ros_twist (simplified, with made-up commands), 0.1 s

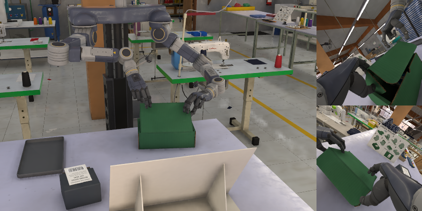R 488 -21 174, 5 17 -98, 100 1 5, 73, tips 15 3 124, 24 91 125, 6 91 125, -9 40 65, -21 39 59. L 572 164 129, 26 -61 -75, -43 62 -65, 36, tips 14 -22 123, 22 -76 125, 6 -72 123, -10 -40 60, -21 -40 54. Base. Camera 1885 -482 732, -87 33 -36, 35 94 0

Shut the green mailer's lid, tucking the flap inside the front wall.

right_twist: {linear: {x: 0.023, y: 0.125, z: -0.013}, angular: {x: -0.21, y: -0.08, z: -0.42}}
right_gripper: {position: 0.081}
right_thumb: {thumb_x: 0.000, thumb_y: 0.000, thumb_z: 0.000}
right_index: {index_x: 0.000, index_y: 0.000, index_z: 0.000}
right_middle: {middle_x: 0.000, middle_y: 0.000, middle_z: 0.000}
right_ring: {ring_x: 0.000, ring_y: 0.000, ring_z: 0.000}
right_little: {little_x: 0.000, little_y: 0.000, little_z: 0.000}
left_twist: {linear: {x: 0.000, y: 0.000, z: 0.000}, angular: {x: 0.00, y: 0.00, z: 0.00}}
left_gripper: {position: 0.033}
left_thumb: {thumb_x: 0.000, thumb_y: 0.000, thumb_z: 0.000}
left_index: {index_x: 0.000, index_y: 0.000, index_z: 0.000}
left_middle: {middle_x: 0.000, middle_y: 0.000, middle_z: 0.000}
left_ring: {ring_x: 0.000, ring_y: 0.000, ring_z: 0.000}
left_little: {little_x: 0.000, little_y: 0.000, little_z: 0.000}
cmd_vel: {linear: {x: 0.000, y: 0.000}, angular: {z: 0.00}}
